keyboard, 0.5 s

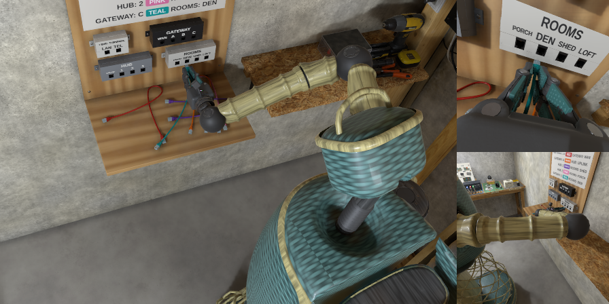R 14 1272 1185, -38 12 92, 93 0 38, 12. Base. Camera 2260, 10 82 56, 99 -12 0

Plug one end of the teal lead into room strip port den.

> d3 f7 s8 i2 j1 x12
